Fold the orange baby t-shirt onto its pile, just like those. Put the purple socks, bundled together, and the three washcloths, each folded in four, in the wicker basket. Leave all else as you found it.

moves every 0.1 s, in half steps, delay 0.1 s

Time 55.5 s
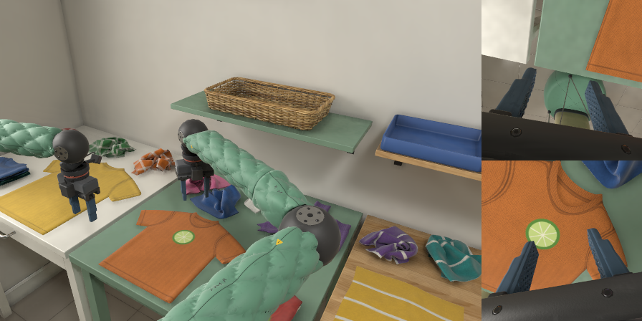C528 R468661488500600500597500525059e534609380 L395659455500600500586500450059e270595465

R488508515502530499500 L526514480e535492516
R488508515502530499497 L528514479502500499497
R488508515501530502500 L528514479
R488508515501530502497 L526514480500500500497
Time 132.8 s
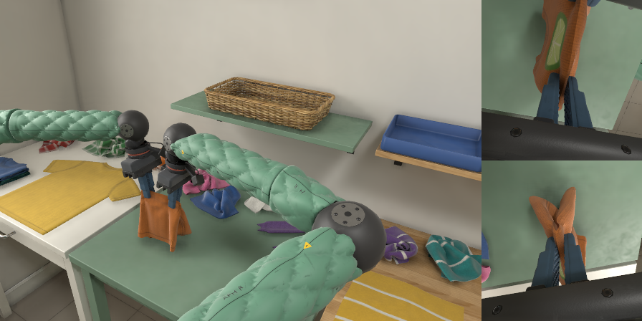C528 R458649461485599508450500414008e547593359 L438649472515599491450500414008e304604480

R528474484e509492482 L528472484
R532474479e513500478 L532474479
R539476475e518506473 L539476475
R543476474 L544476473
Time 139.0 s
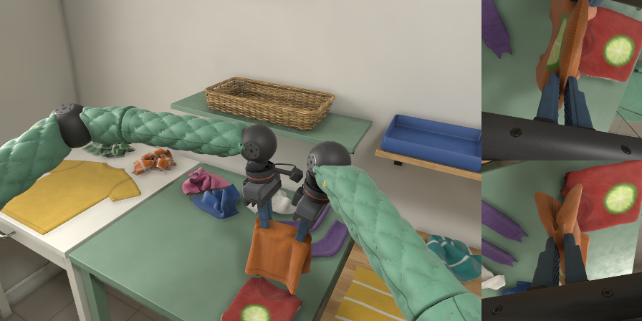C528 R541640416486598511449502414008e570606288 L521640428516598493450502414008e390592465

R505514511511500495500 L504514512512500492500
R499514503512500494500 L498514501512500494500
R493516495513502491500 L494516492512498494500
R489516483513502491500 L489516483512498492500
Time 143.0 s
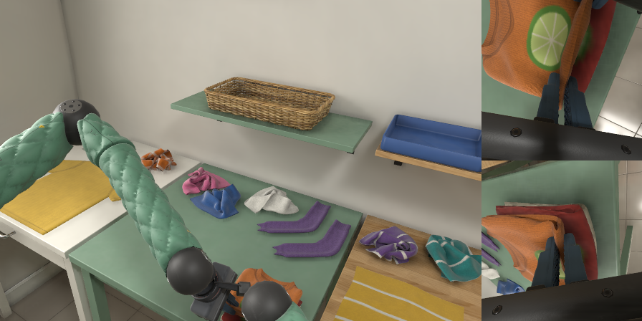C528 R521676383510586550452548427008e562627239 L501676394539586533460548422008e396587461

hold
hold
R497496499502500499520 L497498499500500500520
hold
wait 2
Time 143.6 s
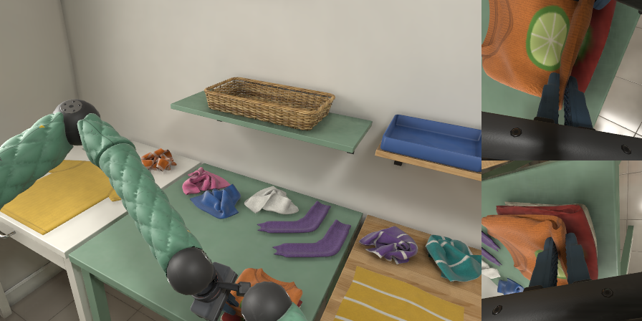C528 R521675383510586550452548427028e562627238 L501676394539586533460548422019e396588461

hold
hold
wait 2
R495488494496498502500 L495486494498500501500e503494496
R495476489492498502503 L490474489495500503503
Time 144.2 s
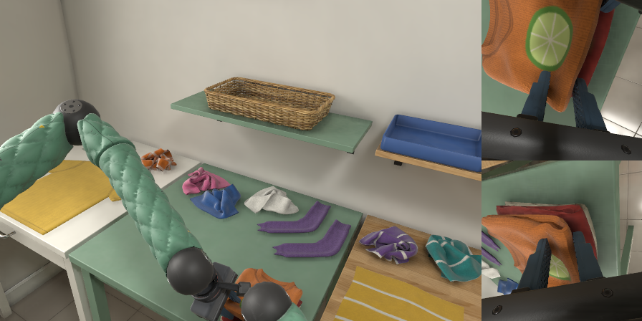C528 R521675382509586550452547426028e562627238 L501675394538586533460547422028e396587460

R496462488488498504500 L488460490489500505500
R500452491485496506500 L486450498484500508500
R512444501478488505500 L482442518477496512500
R522440511474480502500 L478442536472492512500
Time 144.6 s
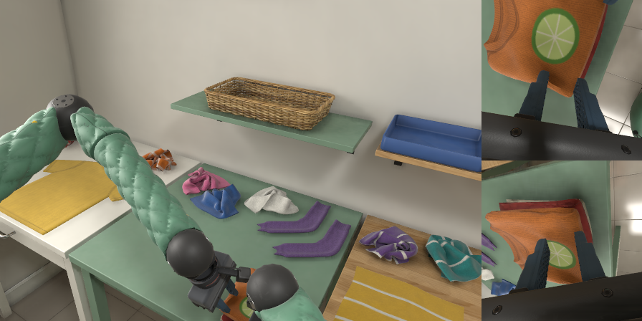C528 R522666381504592540454537419031e564624242 L499665394533592523458536417031e389585463

R522452520481476498500 L476454546475488508500
R519468524490474494500 L479470547484486504500e457510522
R518482527496474488500e508482538 L481482546489486501500
R517486529500472487500 L482484548491486500500
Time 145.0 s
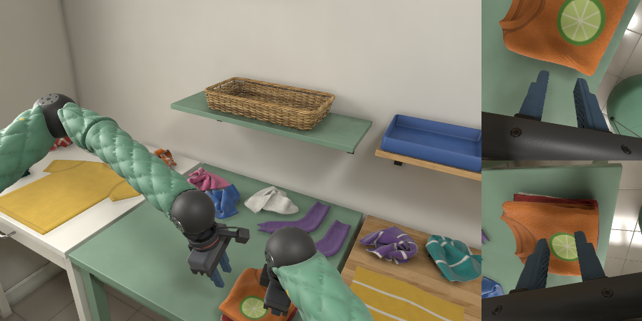C528 R527659386501595531472530409031e566620250 L495659404528595512465522409031e378586469

R518488536499470485500 L483488554492486497500
R518490540499470485500 L484490556492486497500
R520490544501468484500 L485492559491486496500
R521490545502466481500 L487492558491486496500
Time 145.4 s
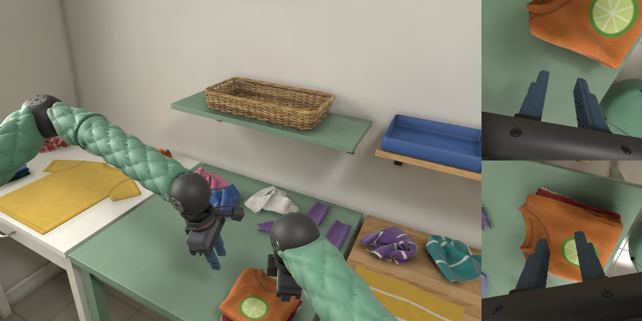C528 R532657394505595531497532405031e568617258 L492657416528596509475516404031e367590474

R522492547502466481500 L489492557493486495500e467520515
R523492549502468481500 L492492556493486495500e472518512
R525494548502468481500 L496494554493488495500e474520511
R524494551500468482500 L500496552494488496500
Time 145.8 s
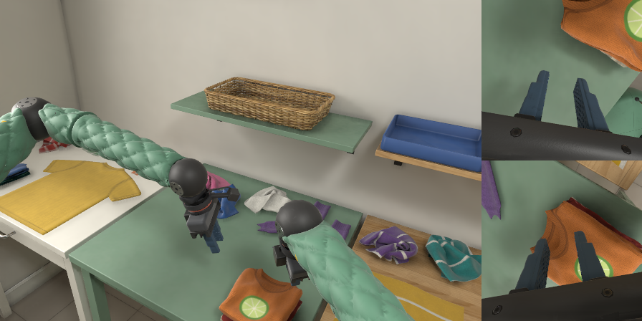C528 R537656405509594534525531408031e569615267 L491656428531595506485511402031e359593477

R524494551500468482500e505488549 L502496548494488496500
R523496553499468480500e506488551 L508496546495490496500
R523498553502470481500e503488550 L510498542495490496500
R520502557500472482500e504496556 L512498541495490494500
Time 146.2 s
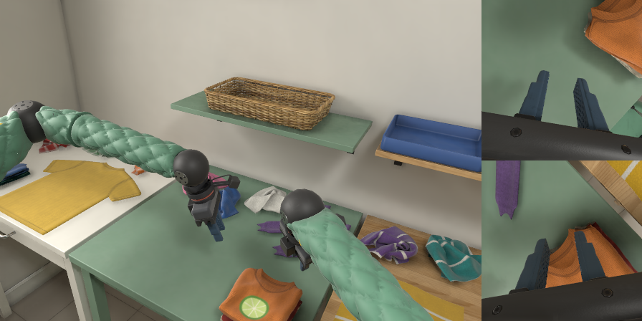C528 R543656417513592536549525417031e570613276 L493656439533594505494507400031e355596478

R519504560500472482500e503496559 L514502540495492494500
R515510564500474482500 L514502540495492496500
R512510568501474479500 L516504539497492495500
R512516572499472480500 L516506539497492495500
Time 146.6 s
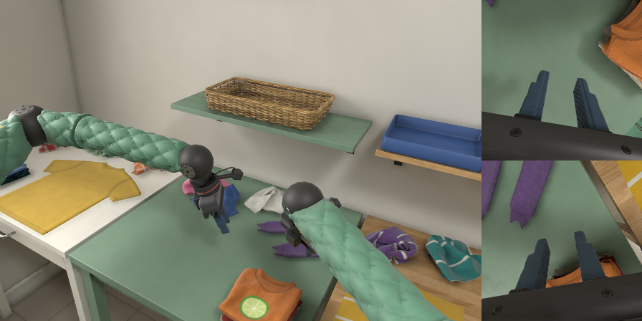C528 R547659431518591538568516429031e571612288 L496657448536593504500504400031e354600479

R511518575499472480500 L516508539497494495500
R510520576499474480500e495500579 L516508539497494495500
R508518572500478482500e494500575 L516508535499494494500
R507514562501482484500e493500562 L513506529499494494500
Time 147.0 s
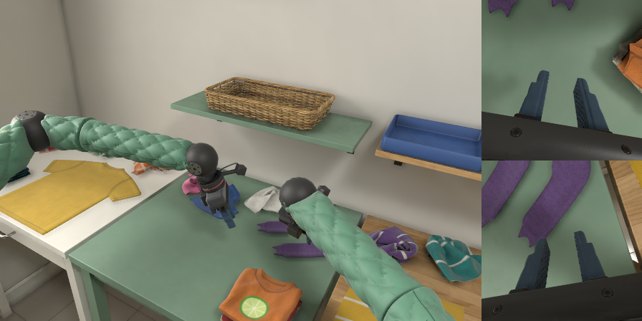C528 R550664447523588541582505443031e570611302 L500660456539592503505501400031e355604480

R504512547501484488500 L510504520
R501506533500490491500 L507500514500498496500
R498502514 L503498505
R497498504501498497500
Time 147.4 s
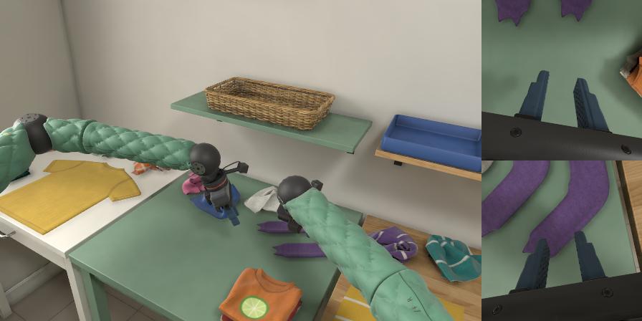C528 R551666454525587542586499450031e569611309 L502661460541591504507501400031e355605480

L496498497500500500500
L497498499
hold
hold
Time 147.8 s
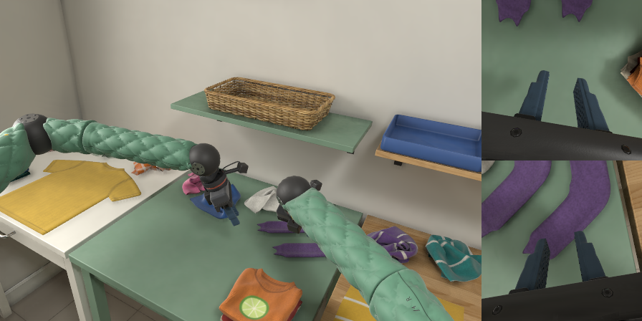C528 R551666454525587543587499450031e569611309 L502661460541591504507501400031e355606480

B501500501
B505500501
B512500500
B518500499
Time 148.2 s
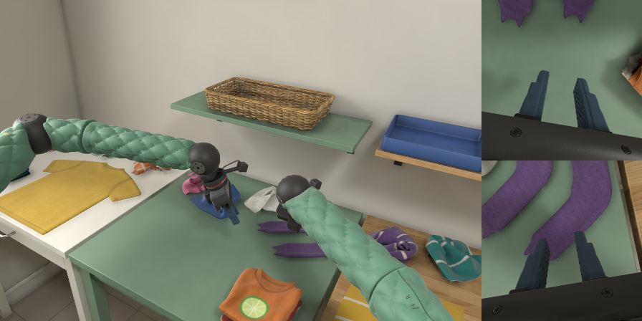C528 R551666457525587543587499450031e570611311 L503660462541591504507501400031e356606483

B521500500
B524500500
R496492497 B527500500
B527500500
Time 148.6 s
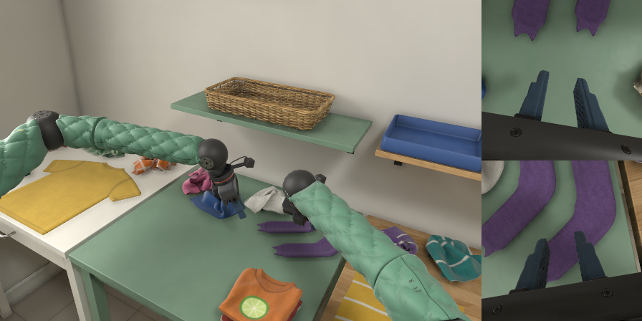C528 R557666466525587543587499450031e575611320 L508661471541591504507501400031e361606491

B524500500
B522500500
B517500500
B511500500
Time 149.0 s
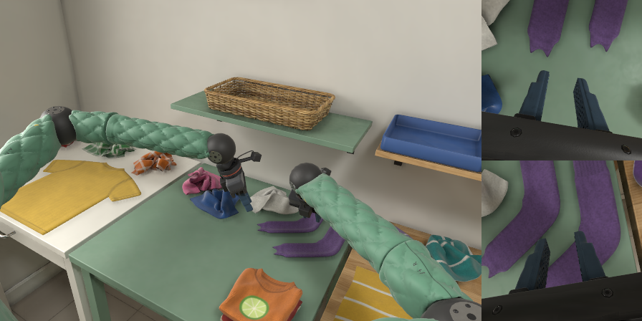C528 R562666474525587543587499450031e580611327 L513661479541591504507501400031e365605499

hold
hold
hold
hold
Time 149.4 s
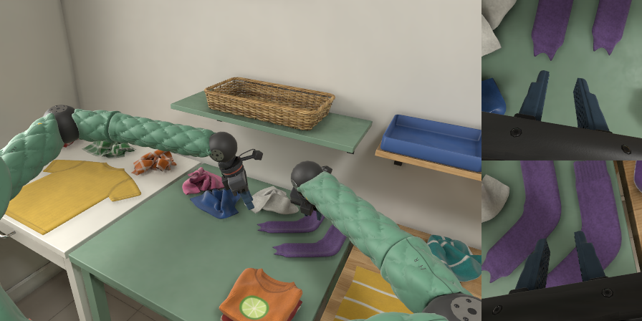C528 R562666474525587543587499450031e581611328 L513660479541591504507501400031e366605500

hold
hold
hold
hold
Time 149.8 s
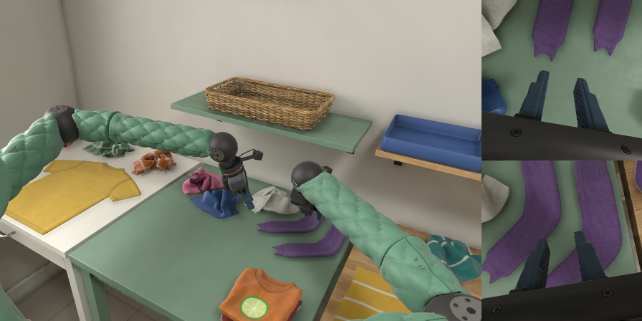C528 R562666475525587543587499450031e581611329 L513661480541591504507501400031e366606500

R500500504 L501500502
R505504513 L507506505
R508510525502500499500 L513514509499502503500
R510514533504500498497 L517518511499502503497
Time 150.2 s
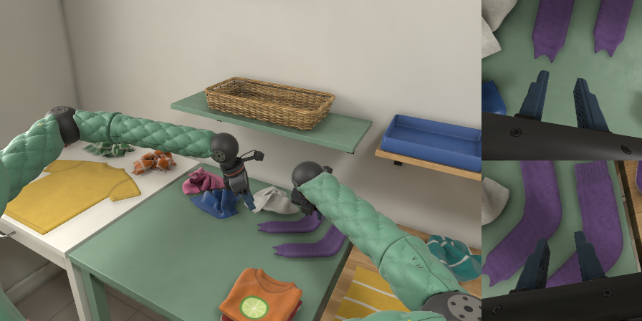C528 R563668477525587543587499450031e580612331 L515663481541591503506501400031e368607500

R514518540 L521520514501502502500
R516518544504500498500 L523524515500504500500
R517516545 L522524513
R517518545e488512556 L521524514499502503500
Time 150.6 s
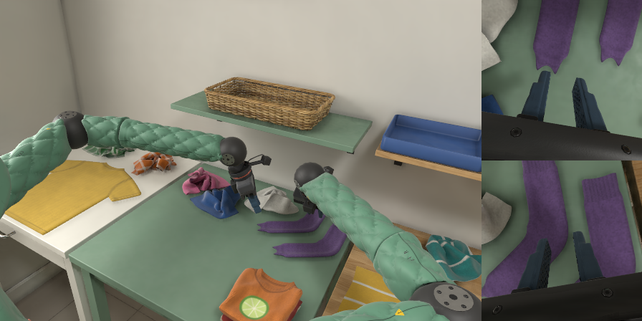C528 R567672487526586545587500450028e579614338 L521669484540592502504500400028e373611500

R516518548502500499500e487510554 L522524511
R515516546504502498500 L522526511
R517518545 L521524510
R516516548 L518522509e530520493
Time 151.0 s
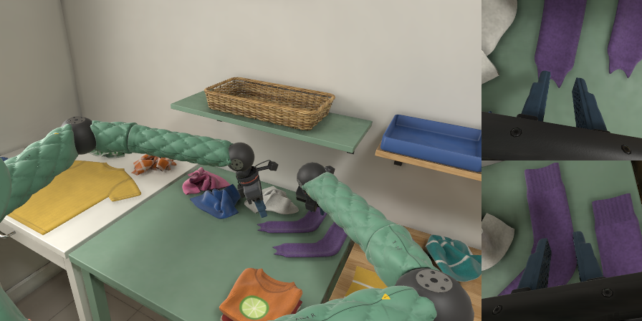C528 R571677497527585546586500449028e577616347 L526674487538592501504500400028e378615499

R515516551 L519522506
R513512552 L517520507
R515514551 L516522505
R515516546 L516524505
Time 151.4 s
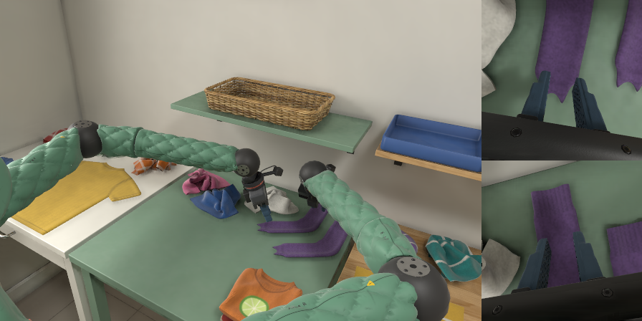C528 R575681508527585545586500449028e574618358 L530680488538592501504500400028e383617498

R512520537e480518548 L517528503
R508520525 L513528503
R506518515 L508522503
R505514509 L504516500
